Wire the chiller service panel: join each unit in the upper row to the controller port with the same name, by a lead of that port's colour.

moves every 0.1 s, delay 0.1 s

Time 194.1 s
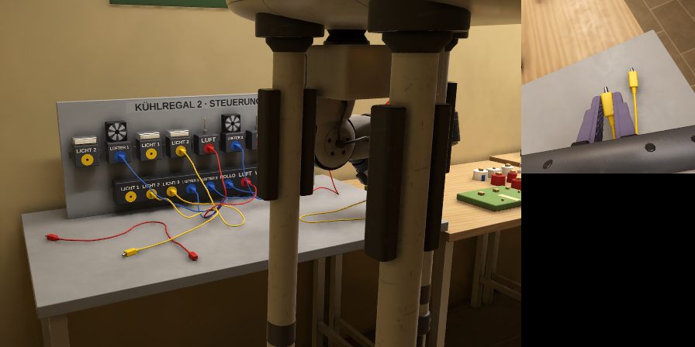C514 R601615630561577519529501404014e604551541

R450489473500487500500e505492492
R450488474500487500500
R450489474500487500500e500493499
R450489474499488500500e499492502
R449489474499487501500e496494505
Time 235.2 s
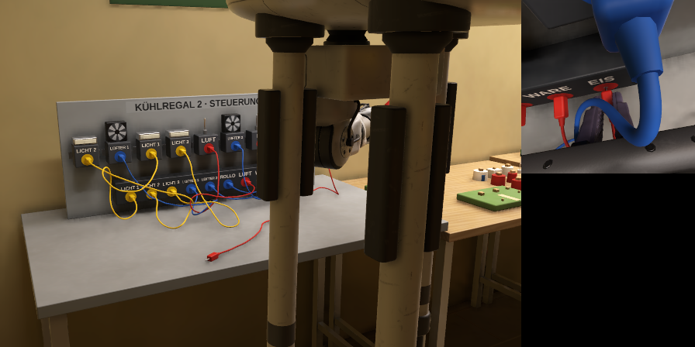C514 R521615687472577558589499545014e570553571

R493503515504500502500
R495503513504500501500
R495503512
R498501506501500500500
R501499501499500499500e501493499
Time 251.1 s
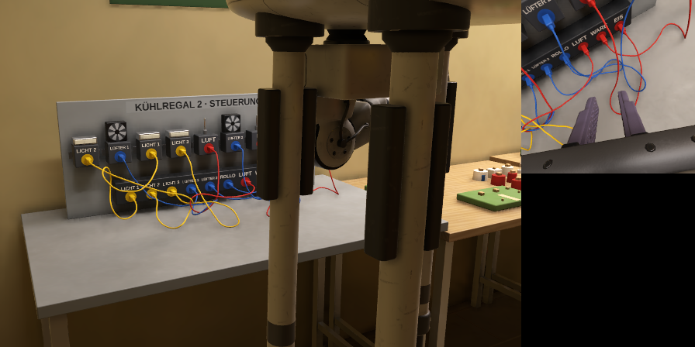C514 R512578623493576564599500511028e596521545

R498503489500504500500
hold
hold
hold
hold
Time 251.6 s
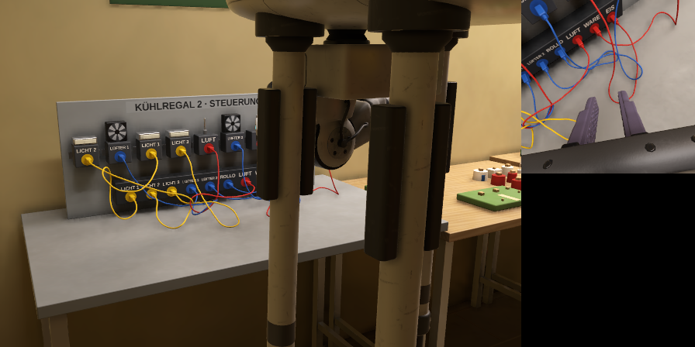C514 R511579617497576565600500504028e595520545

hold
hold
hold
hold
hold
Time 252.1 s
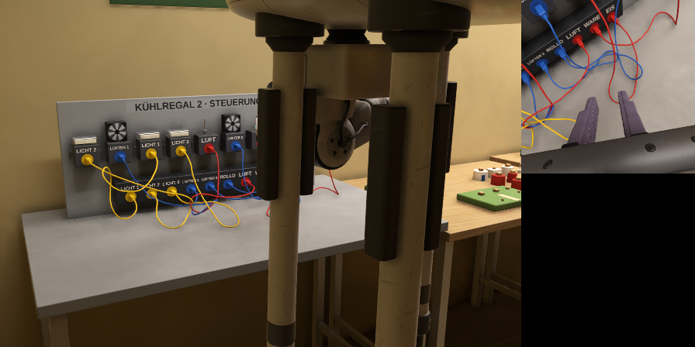C514 R511579617497576565600500504028e595520545

hold
hold
hold
hold
hold
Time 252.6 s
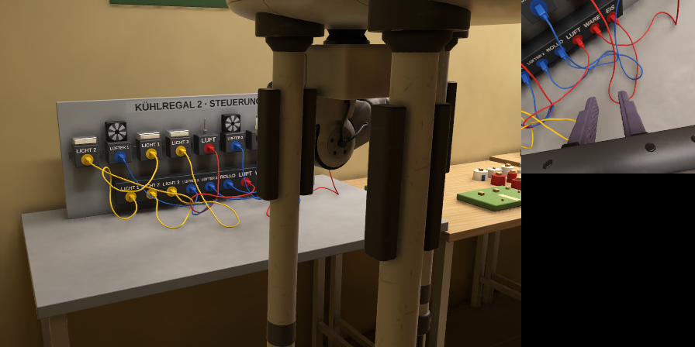C514 R511579617497576565600500504028e595520545

done
